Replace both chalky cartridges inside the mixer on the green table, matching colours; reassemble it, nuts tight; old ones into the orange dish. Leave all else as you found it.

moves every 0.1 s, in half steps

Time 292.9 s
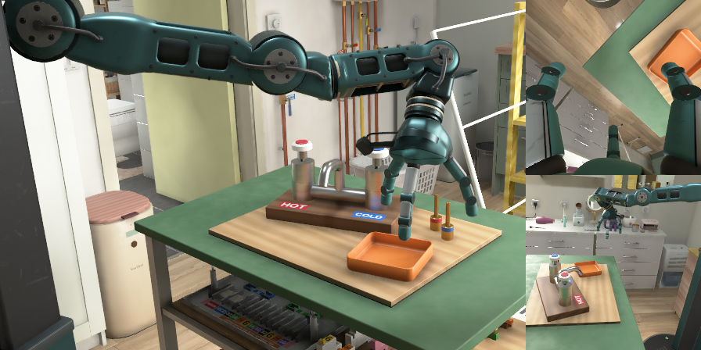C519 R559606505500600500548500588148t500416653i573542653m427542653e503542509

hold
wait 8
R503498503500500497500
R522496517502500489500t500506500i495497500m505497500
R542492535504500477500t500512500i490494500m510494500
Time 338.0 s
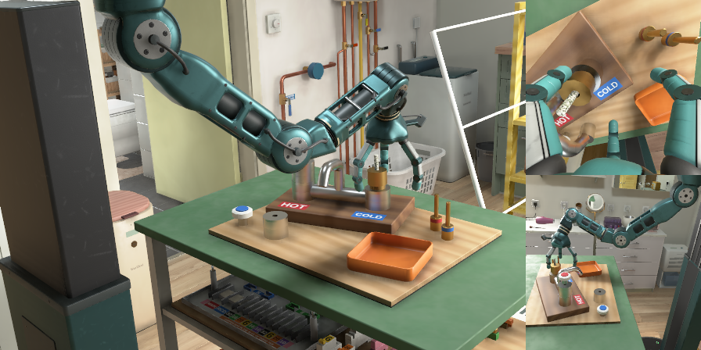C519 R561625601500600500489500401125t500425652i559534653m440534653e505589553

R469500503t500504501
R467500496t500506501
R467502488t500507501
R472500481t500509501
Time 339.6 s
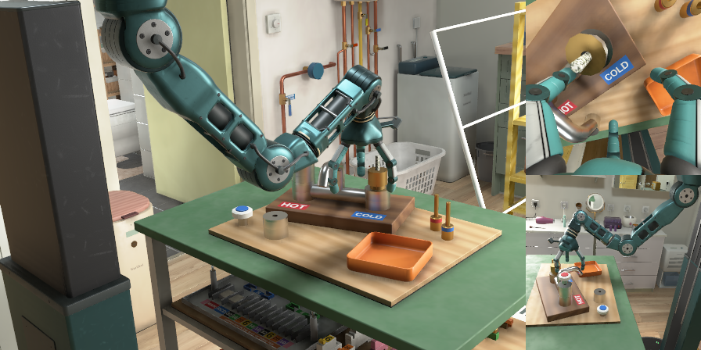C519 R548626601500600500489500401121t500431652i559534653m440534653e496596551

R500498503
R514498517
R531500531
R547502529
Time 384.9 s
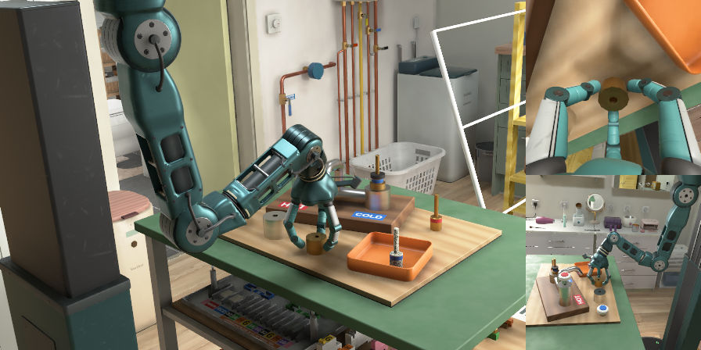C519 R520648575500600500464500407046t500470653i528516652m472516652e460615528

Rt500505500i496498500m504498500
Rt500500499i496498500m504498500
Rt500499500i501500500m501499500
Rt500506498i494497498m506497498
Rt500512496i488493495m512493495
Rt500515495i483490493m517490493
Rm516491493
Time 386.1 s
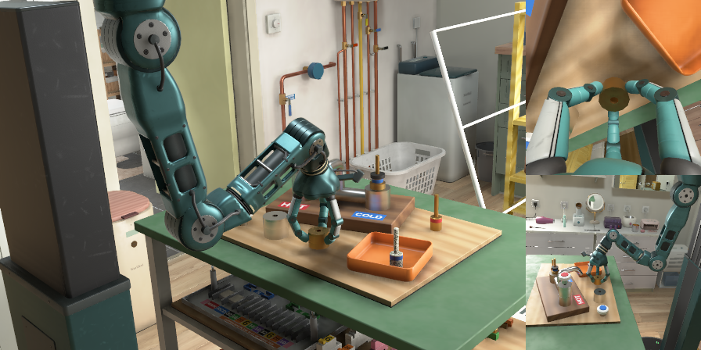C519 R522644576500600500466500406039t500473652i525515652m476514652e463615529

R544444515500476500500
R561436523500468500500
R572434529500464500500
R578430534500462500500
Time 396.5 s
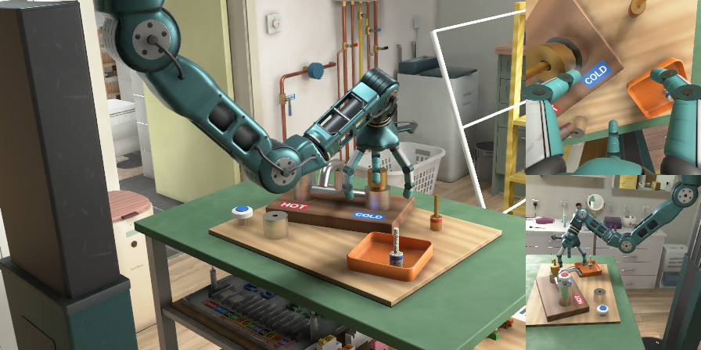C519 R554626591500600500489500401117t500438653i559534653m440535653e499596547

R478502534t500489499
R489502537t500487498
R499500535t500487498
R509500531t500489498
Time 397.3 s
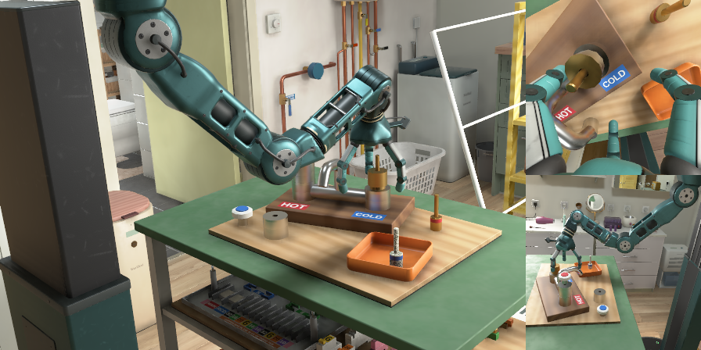C519 R554626601500600500490500401126t500424651i559534653m440535653e500593552

R530500498t500507501
R535500490t500507501
R535500481t500508501
R531500471t500510502
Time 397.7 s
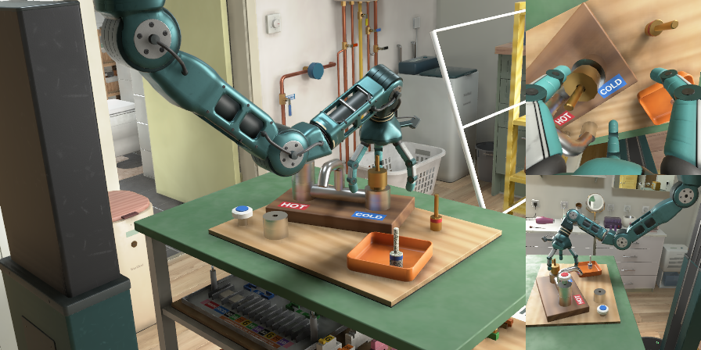C519 R560626601500600500490500400126t500424651i559534653m440535653e504590552

R522500466t500512502
R512500465t500514502
R501500465t500513502
R491500469t500510501
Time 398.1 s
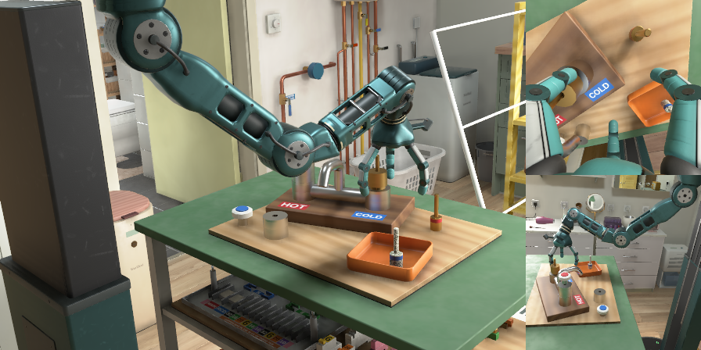C519 R564626595500600500489500401119t500434653i559534653m440535653e505590549

R487500476
R483500483t500498500
R479500488t500494500
R474502495t500493499
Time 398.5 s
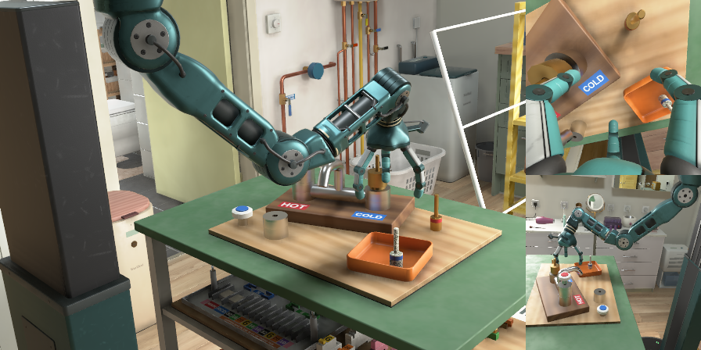C519 R560626591500600500489500401117t500437653i559534653m440535653e503593547

R470502502t500494499
R466500512t500494499
R466500520t500493499
R471500530t500491499
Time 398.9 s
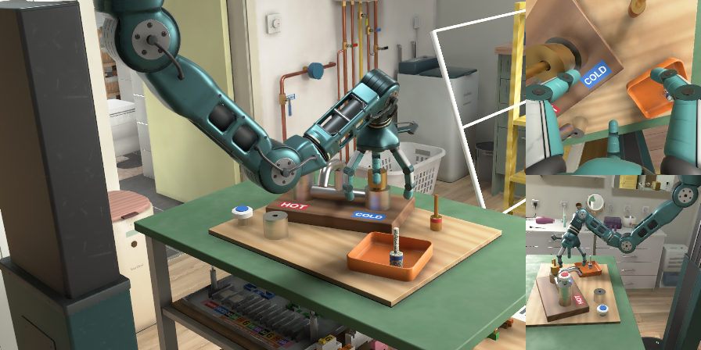C519 R555626591500600500489500401117t500438653i559534653m440535653e499596547

R476502536t500489498
R486502537t500486498
R499502535t500485498
R509500531t500489498
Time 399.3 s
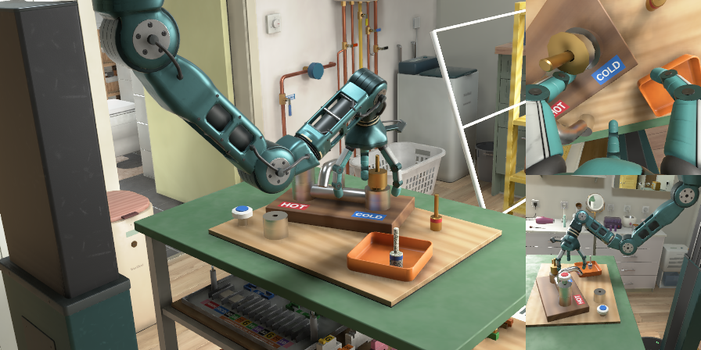C519 R550627597500600500490500400123t500429652i559534653m440535653e497596549

R514500525
R519500518t500498499
R521498513t500504501
R526498505t500507502
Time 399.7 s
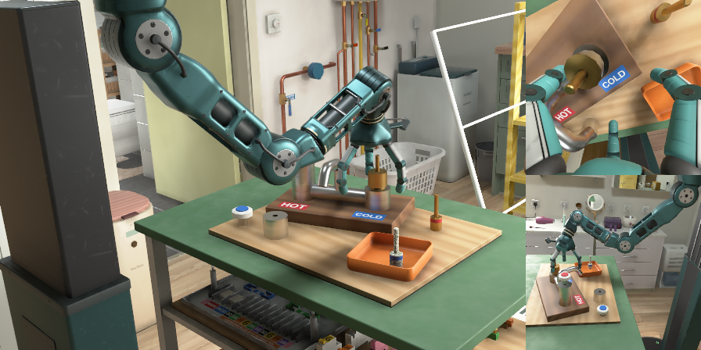C519 R554627601500600500490500401126t500424651i559534653m440535653e500593552

R528500503t500508502
R524500515t500508502
R514500525t500509501
R506500523
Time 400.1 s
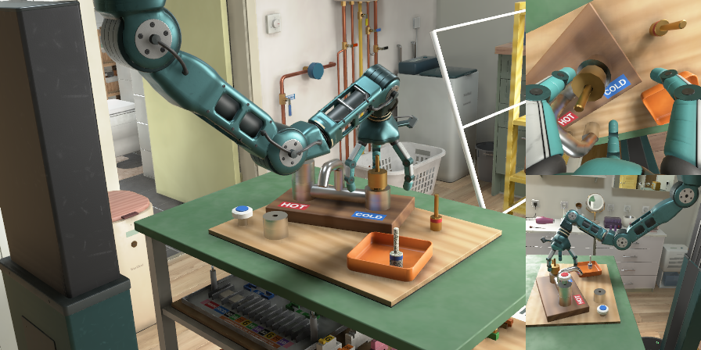C519 R558627604500600500490500401122t500430653i559534653m440535653e503589554

Rt500500499
Rt500498500
Rt500497500
hold
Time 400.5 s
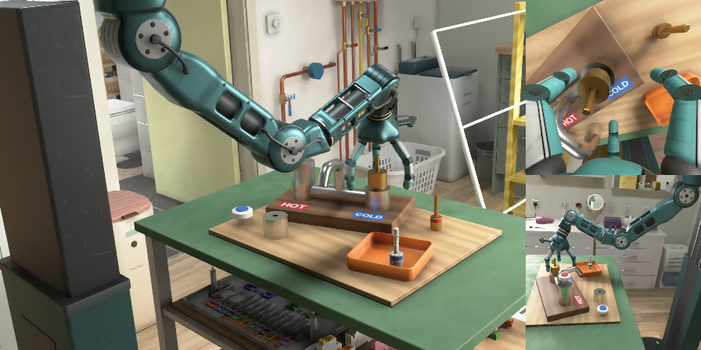C519 R558627606500600500489500401121t500432653i559534653m440535653e503589555

hold
R500502500
R500502500
hold
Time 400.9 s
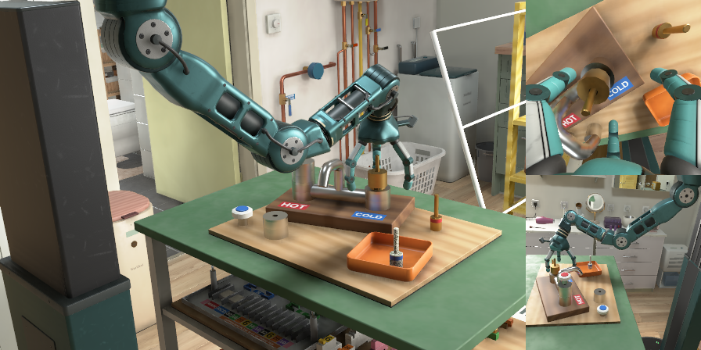C519 R558627606500600500489500401121t500431653i559534653m440535653e503589555

hold
R510500476
R521500453
R524500453
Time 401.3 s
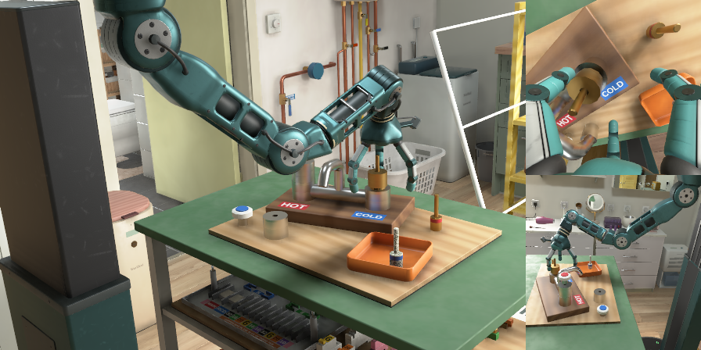C519 R560627602500600500490500401124t500427652i559534653m440535653e504590553

R521500462
R512500465t500509502
R504500465t500511502
R493500470t500511501
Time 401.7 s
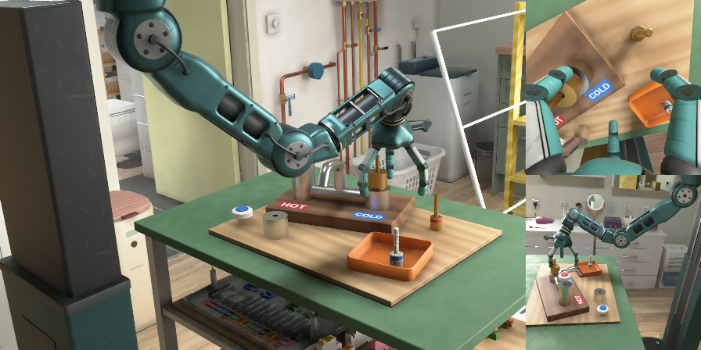C519 R564627595500600500489500401123t500428652i559534653m440535653e505590549

R487500476
R483500483t500504500
R480500489
R474502495t500497500
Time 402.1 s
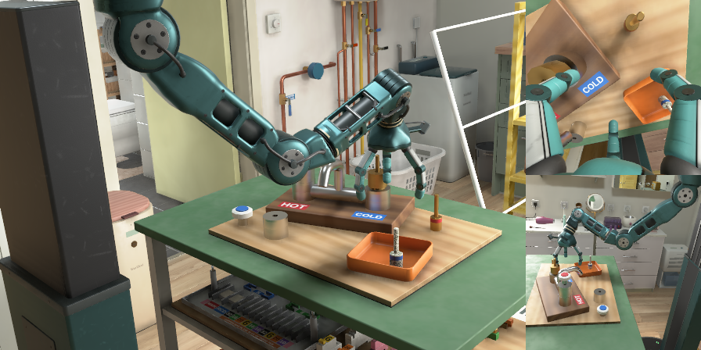C519 R561627591500600500489500401117t500437653i559534653m440535653e503593547

R469502500t500495500
R468500507t500494500
R466500517t500492499
R471500527t500491499
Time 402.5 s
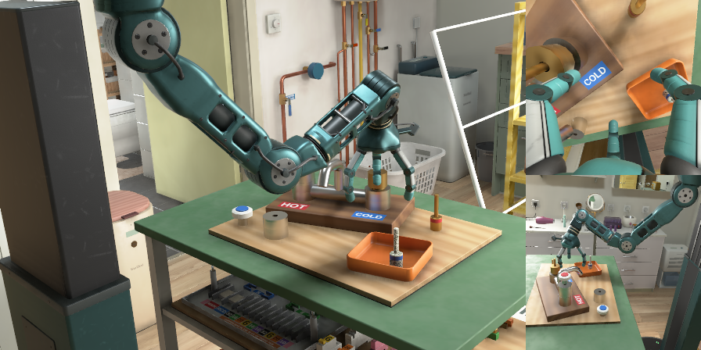C519 R555627590500600500489500401117t500437653i559534653m440535653e499596546

R476502533t500489499
R486502537t500488498
R496500535t500487498
R507500532t500488498
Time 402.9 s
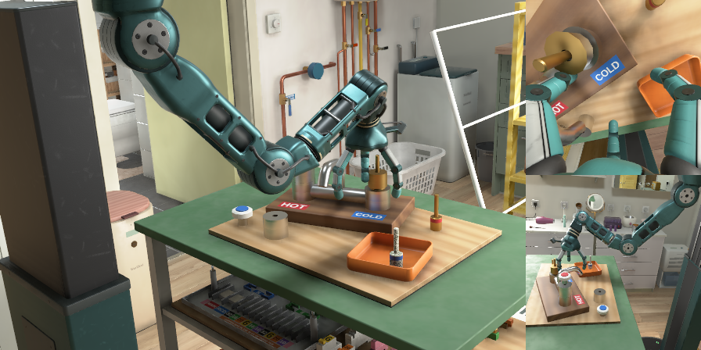C519 R550627597500600500490500400121t500431653i559534653m440535653e497597549

R513500527t500492498
R517498520
R520498514t500500499
R523500508t500506501
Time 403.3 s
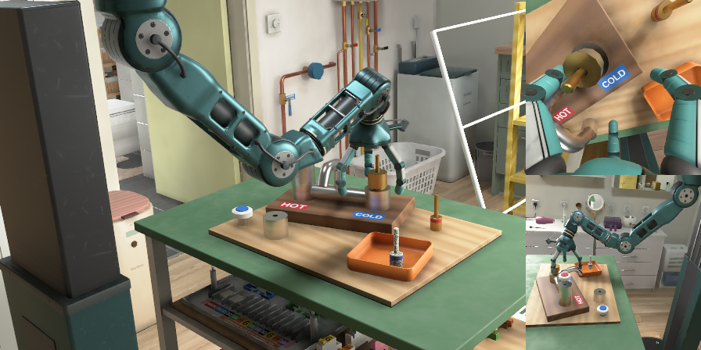C519 R553627601500600500490500401126t500423651i559534653m440535653e499594552

R528500503t500507502
R531500494t500508502
R534500485t500508502
R531500477t500510502
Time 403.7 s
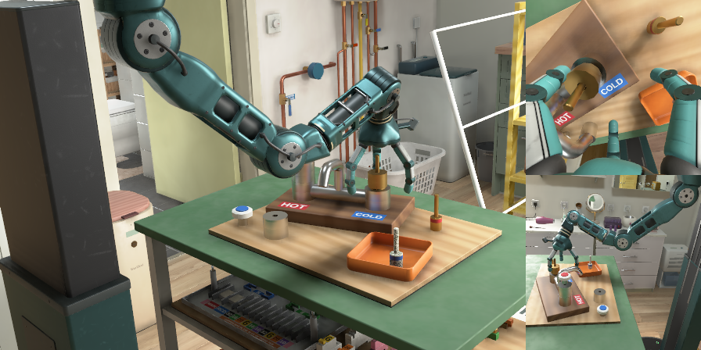C519 R559627602500600500490500400126t500424651i559534653m440535653e503590552

R529500473t500512502
R527500490t500514502
R521500512t500514502
R500500528t500509501
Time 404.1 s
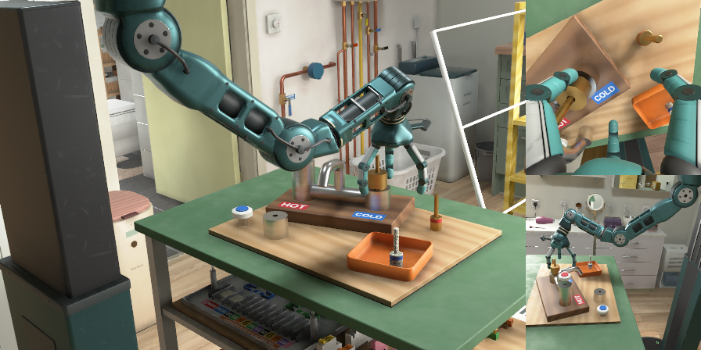C519 R565627600500600500489500401118t500436653i559534653m440535653e507587553

R482500533t500498500
R468502527t500494499
R465500516t500494499
R475498506
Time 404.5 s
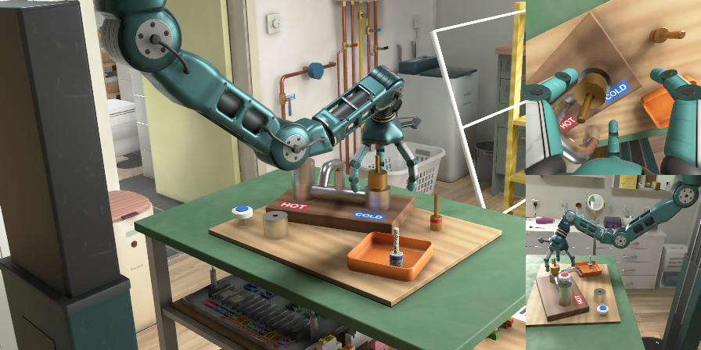C519 R559628606500600500489500401120t500433653i559534653m440535653e504588555

R490498502t500498500
hold
hold
hold
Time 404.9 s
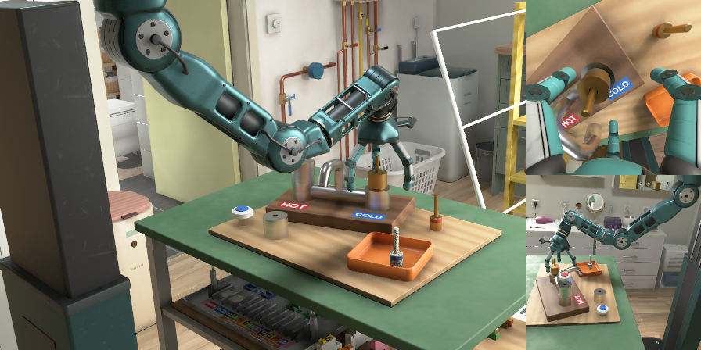C519 R558627606500600500489500401121t500431653i559534653m440535653e503589555

R500500500
R500500500t500506500i496498500m504498500
R501500501
R501500504i496498500m504498500
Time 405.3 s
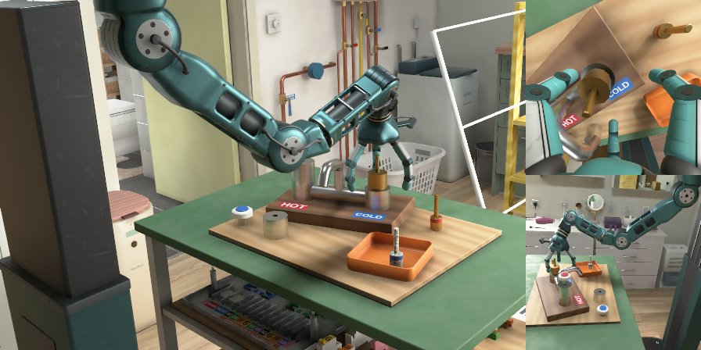C519 R558627606500600500489500401114t500435653i557533653m443533653e503589555

R501500507i496498500m504498500
R500500508500498500500t500501500i496498500m504498500
R500500506500496500500t500502500i496498500m504498500
R500500506500492500500t500503500i496498500m504498500
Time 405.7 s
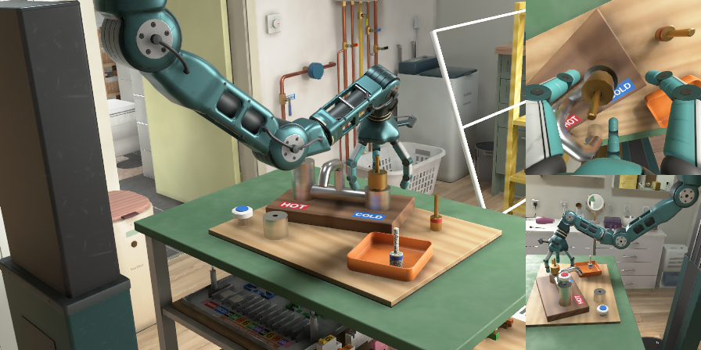C519 R559627608500600500491500400107t500437653i552530653m447531653e503588556

R503500506500486500500t500504500i496498500m504498500
R504500507500482500500i496498500m504498500
R506500506500480500500t500503500i496498500m504498500
R503500506500480500500t500503500i496498500m504498500
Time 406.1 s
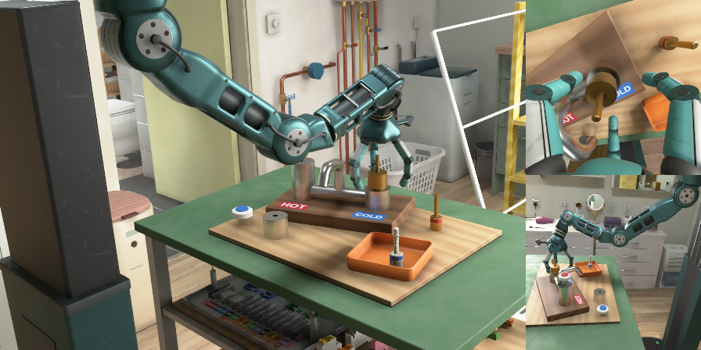C519 R559628609500600500503500400097t500441653i548528653m451528653e505585557

R503498506500480500500t500504500i496498500m504498500
R501498507500480500500i496498500m504498500
R501500507500480500500t500504500i496498500m504498500
R501500507500480500500t500504500i496498500m504498500
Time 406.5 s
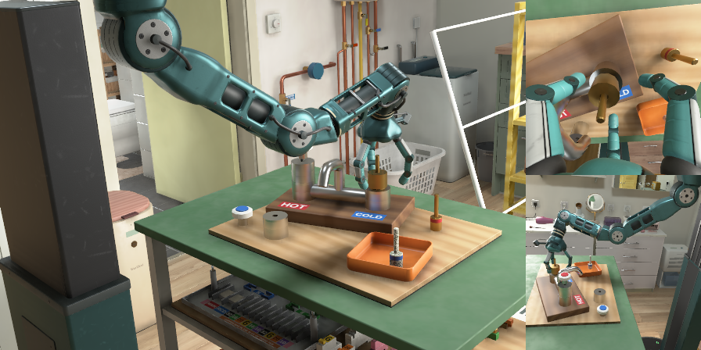C519 R560627610500600500518500402087t500445653i544525653m456525653e508582558

R500500508500480500500t500505500i496497500m504498500
R500500508500480500500t500505500i496497500m504497500
R499500507501480501500t500505500i496497500m504497500
R499500504501480501500t500505500i496497500m504497500
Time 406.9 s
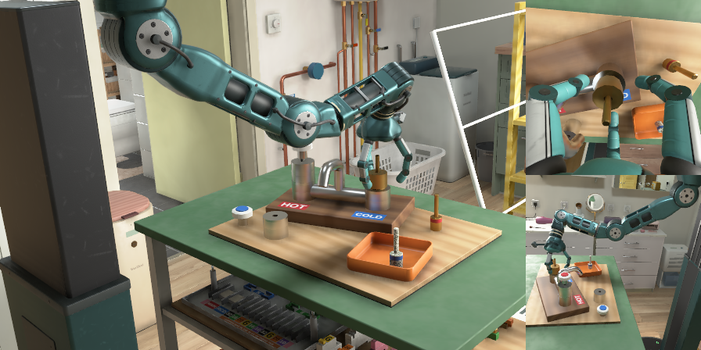C519 R560627612500600500532500405076t500452653i539522653m461523653e510578560

R499500504500482500500t500505500i496497500m504497500
R499500507500482500500t500505500i496497500m505497500
R499498507500480500500t500505500i495497500m505497500
R497500506500480500500t500505500i495497500m505497500
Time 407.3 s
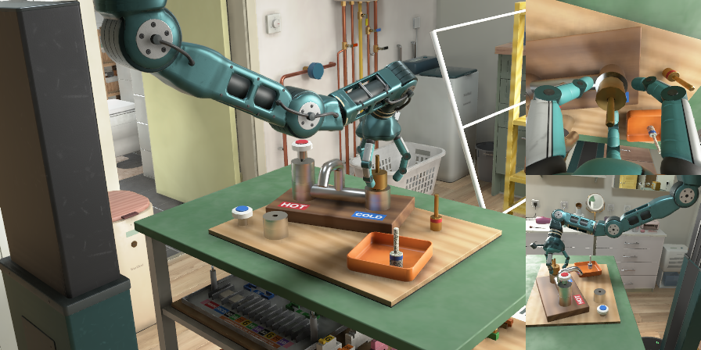C519 R559627613500600500545500411064t500458653i534519653m466520653e512574562

R499500504500480500500t500505500i495497500m505497500
R497500503500480500500t500505500i495497500m505497500
R499498501500480500500t500505500i495497500m505497500
R500500500500480500500t500505500i495497500m505497500
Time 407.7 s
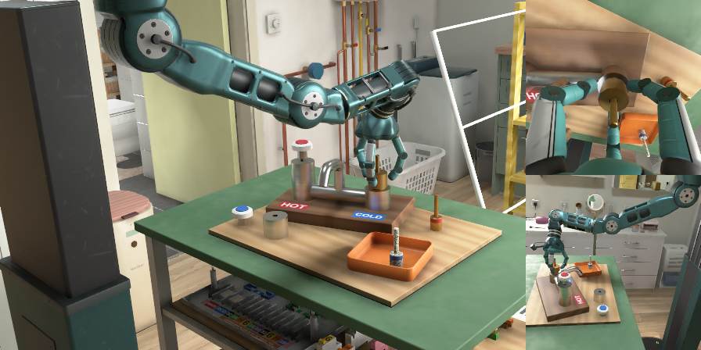C519 R559627614500600500558500418050t500464653i528516653m472516653e514570563

R501500499500480500500t500505500i495497500m505497500
R501500499500482500500t500505500i495497500m501500500
R500498500500486500500t500505500i499500500
R499500501500490500500t500505500
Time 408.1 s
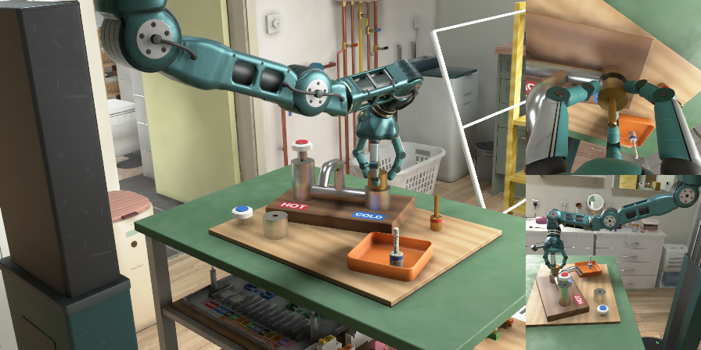C519 R559627614500600500568500426043t500470653i525514653m474515653e516565565

Rt500512495i483490492m517490492
Rt500523489i469482481m532482482
Rt500523489i468482481m532481481
Rt500523489i468482480m533481480
Rt500527486i465480476m536479476
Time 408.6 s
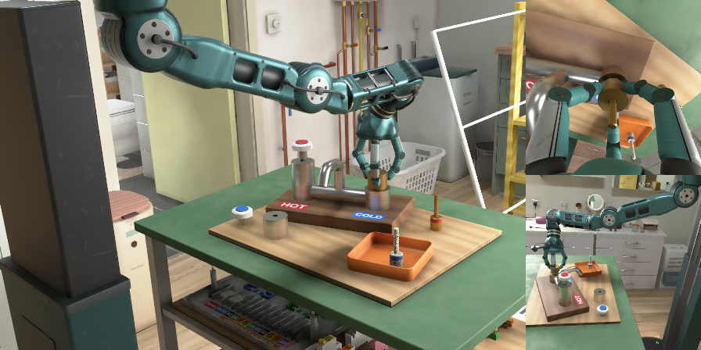C519 R559628614500600500569500428038t500473652i523513652m475514652e516564565

Rt500522490i470483482m531482482
R499498499500508500500i470484482
R500498500500522500500t500525487i467482478m535481478
R499498499500534500500t500528485i463480474m538479474
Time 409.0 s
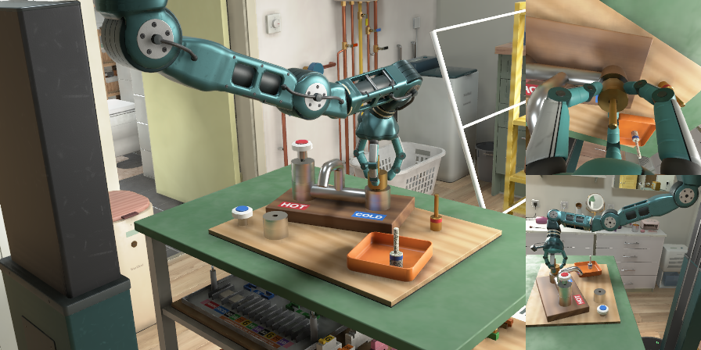C519 R559628614500600500562500421038t500473652i523513652m475514652e515566564

R499498499500538500500t500531483i460478471m541477471
R499498499500540500500i460478471
R499498499500540500500i461478471
R499498499500540500500i461479471m541477471
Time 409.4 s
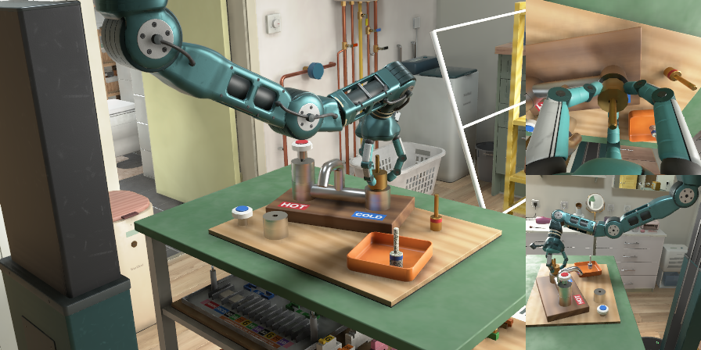C519 R559628614500600500538500407038t500473652i522513652m475514652e511575562

R497498500500538500500i461479471m541477471
R497496500501534499500i460479471m541477471
R497496500501524499500i460479471m541477471
R499498501500518500500i460479471m541477471
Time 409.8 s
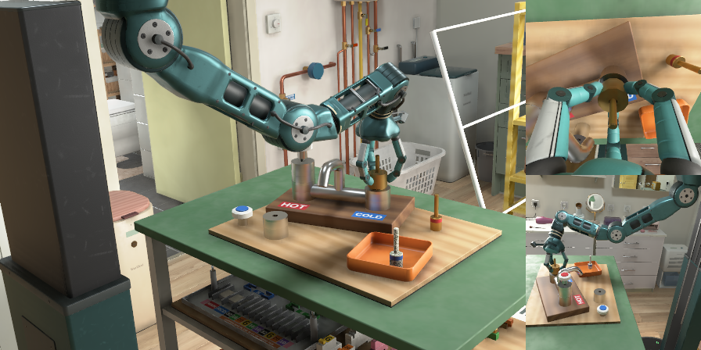C519 R559628614500600500519500402038t500473652i523513652m475514652e508581560

R500498500500516500500i460479471m541477471
R500496500500516500500i460479471m541477470
R500496500500516500500i460479471m541478470
R500496500500516500500i460479471m541478471
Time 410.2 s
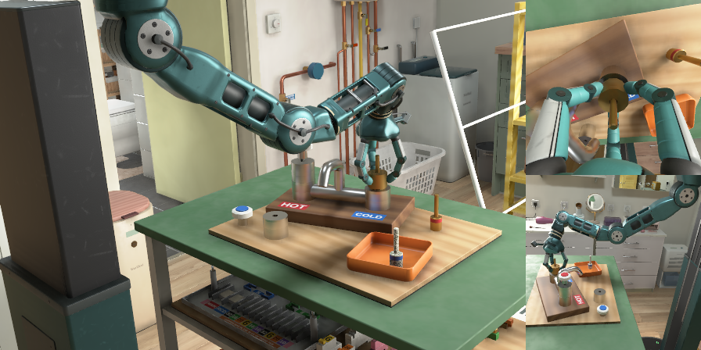C519 R559628614500600500510500400038t500474651i523513652m475514652e507582560

R499498499500500500500i460479471m541478471
Ri460479471m541478471
Ri460479471m541478471
Ri460479470m541478470
Ri459480470m542478470
Rt500529485i461480473m540479473
R499500499t500515494i479490490m522489490
Rt500499500i499500500m501500500
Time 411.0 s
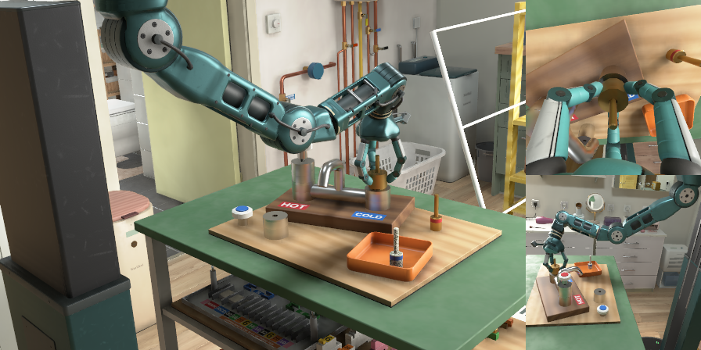C519 R559628614500600500512500401038t500473652i523513652m475514652e507581560

Ri501500500m499500500
R500500500t500499500i501500500m499501500
R500500500t500499500i501500500m499501500
R500498500t500498500i502501500m498501500
R500488500t500490500i509505500m492504500
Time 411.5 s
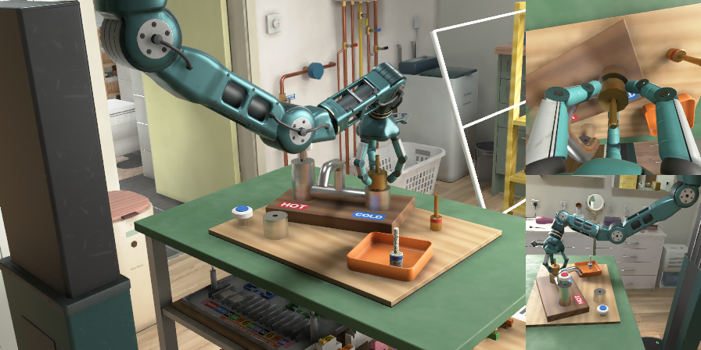C519 R559627614500600500511500401045t500470652i526515653m472516653e507581560

R500474500t500486500i514508499m489506499
R500456500i511506500m491505500
R500442500
R489428497
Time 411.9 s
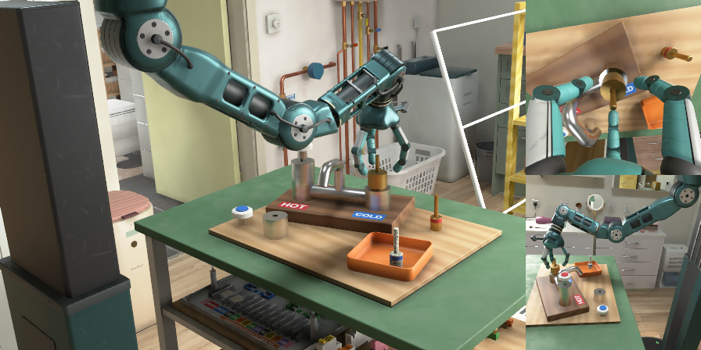C519 R559619614500600500511500401071t500456652i538522653m462522652e508580561

R470420493500498500500
R443430486500496500500
R418456481
R399482477500496500500
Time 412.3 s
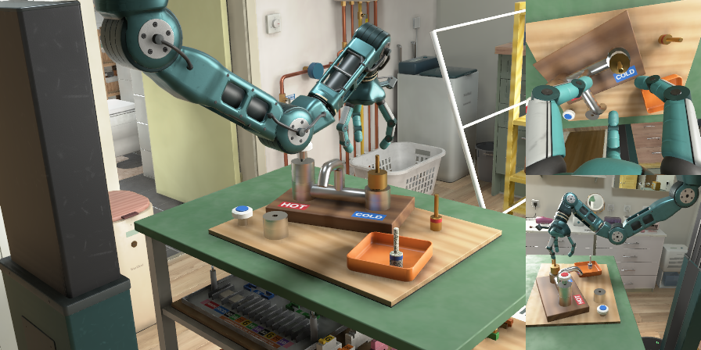C519 R549605611501600501512501401072t500456652i538522653m462522653e505583561

R392500476504496499500
R392514476507496496500
R396524474511496494500
R398534476510496496500
